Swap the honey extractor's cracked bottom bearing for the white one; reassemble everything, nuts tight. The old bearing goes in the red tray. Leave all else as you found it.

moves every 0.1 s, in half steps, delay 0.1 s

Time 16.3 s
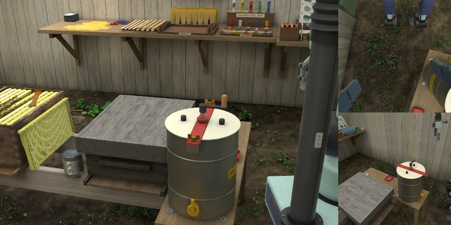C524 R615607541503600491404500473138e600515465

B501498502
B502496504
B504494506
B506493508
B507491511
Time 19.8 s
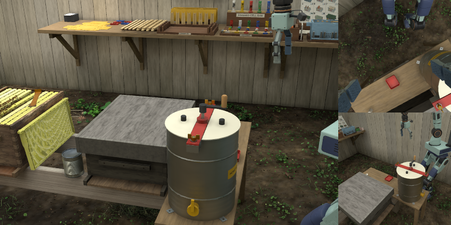C524 R603607629509600495451500413138e647515567

B528463542
B528463542
B528464541
B527465540
B526465538
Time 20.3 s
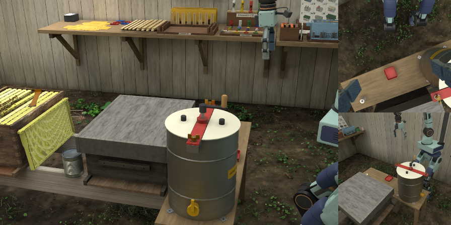C524 R593607645509600497465500406138e646515590

B525466538
B524468536
B523469535
B522470533
B522471533
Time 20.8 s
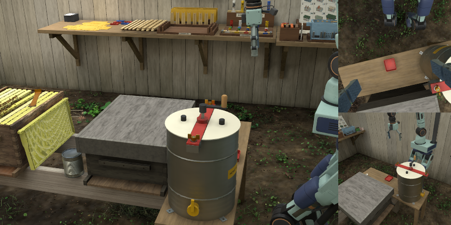C524 R582607656510600498478500402138e642515609

B520473531
B519475528
B518476527
B516477525
B514479523
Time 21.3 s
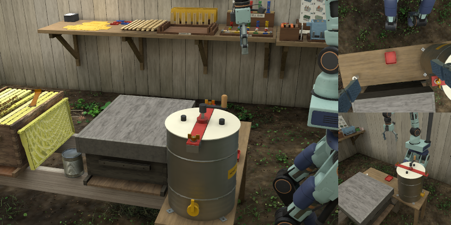C524 R571607665510600499490500400138e637515624

B513481521
B513483519
B512485517
B510487514
B508489512
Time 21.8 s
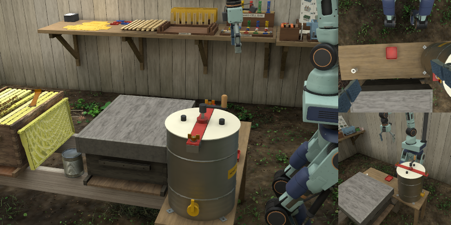C524 R564607670510600500497500400138e633515633

B506491510
B505493508
B503495506
B502497503
hold
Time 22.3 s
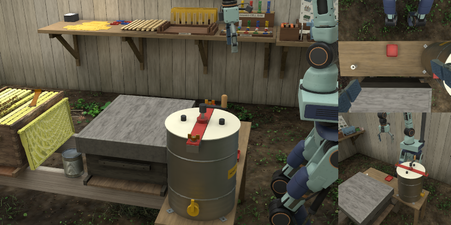C524 R562607671510600500500500400138e631515636

hold
hold
R489498478
R476498454500502500494
R465498428502504501500
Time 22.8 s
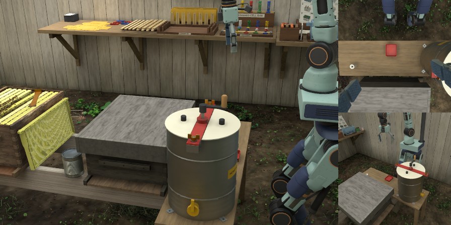C524 R559607667510600500499500400138e631515636

R459496414501506503487
R454494406500508504500
R452494406498510504493
R451496403498510504500
R453496404500510504490
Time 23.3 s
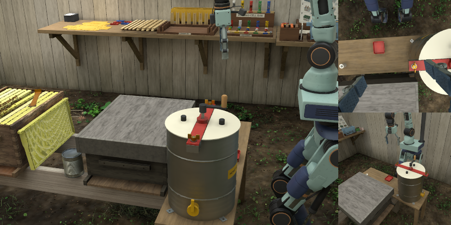C524 R547606642507600500491500400117e627516634

R454496405500512504500
R453496404499512506490
R452496406499510506500
R452496406500510504490
R452496406500510504500
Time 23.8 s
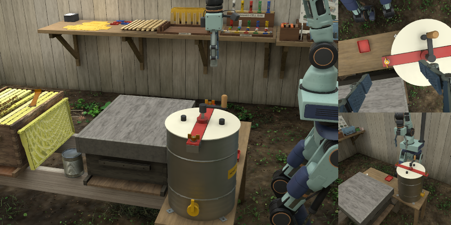C524 R534604615503600500481501402096e616519632

R452496406500510504495
R455496407498508504500
R457496413498506504500
R468498432
R476498454499502502500
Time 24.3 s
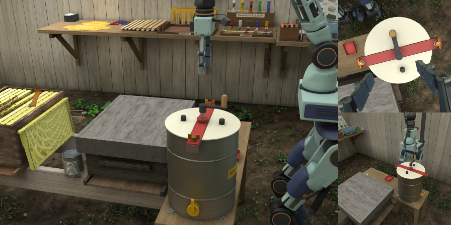C524 R523604592501600500474501403091e602525627

R489498478
R496500494
hold
hold
R503522504500500500493e497502510
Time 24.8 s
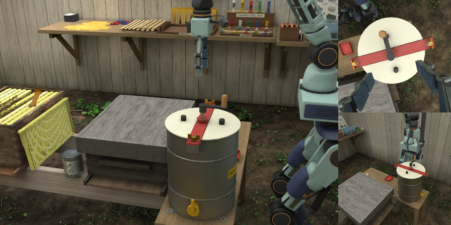C524 R521603589500600500474500404091e600526626

R504548506500500500472
R503574511
R506588510500500500462
R508598511
R506598510
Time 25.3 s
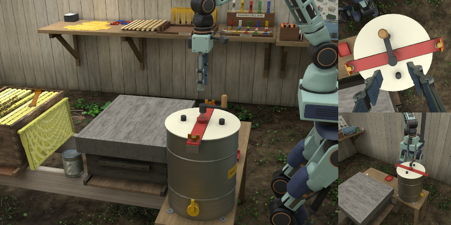C524 R523624591500600500474500403043e597528628

R504586506499502502500
R502570501
R500550500
R500532500
R502516501
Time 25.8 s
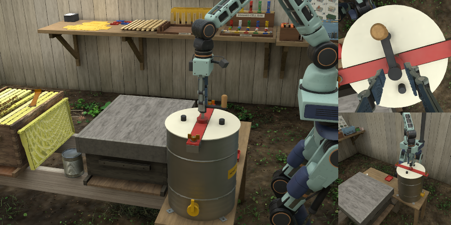C524 R523641592500600500473500404044e592531628

hold
hold
R498498499500500500460
R498500499500500500460
R501500498500500500460
R500500500500500500462
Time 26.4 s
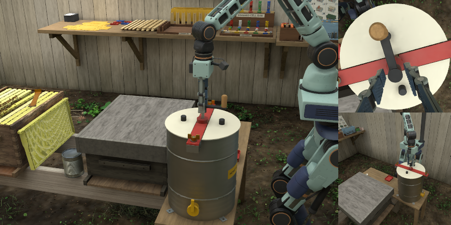C524 R523641592500600500473500404028e592531628

hold
hold
hold
hold
hold
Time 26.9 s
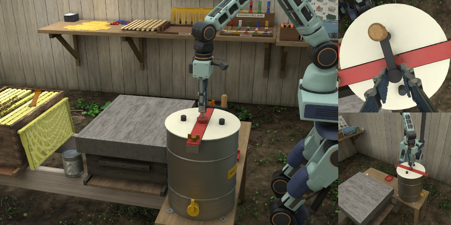C524 R523641592500600500473500404027e592531628

hold
R500484500
R500468500
R502458501
R500466500
R500480500
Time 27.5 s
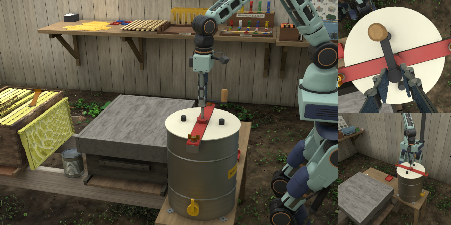C524 R523634592499600500473500404027e595529628

hold
hold
hold
R501474503
R503450508
R510444525501500503500
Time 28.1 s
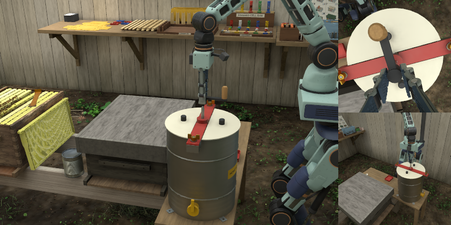C524 R523630593499600500473500404027e598527628

R519454546502500505500
R531482570503498508500
R538508589503498508500
R538524596504500509500
R539530599503500511500
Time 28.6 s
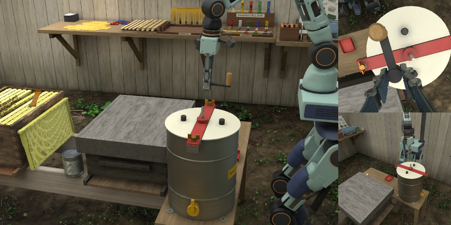C524 R530624610493600502474500403027e614520632

R541530595503500511500
R542530598503500511500
R541528595504500509500
R541528595504500509500
R536526588504500509500
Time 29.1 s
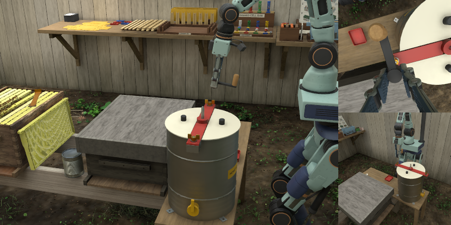C524 R541633636482598504474499403027e627516633

R531526579504500509500
R524528558504500506500
R516532535503500504500
R511556519
R505580512502502501500
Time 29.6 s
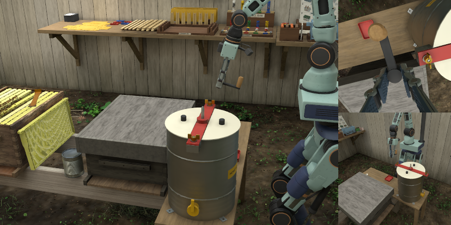C524 R547641653476597506474500403027e627516636

R502598505
R500604500499500502500
R501606498
R503608499
R504610497
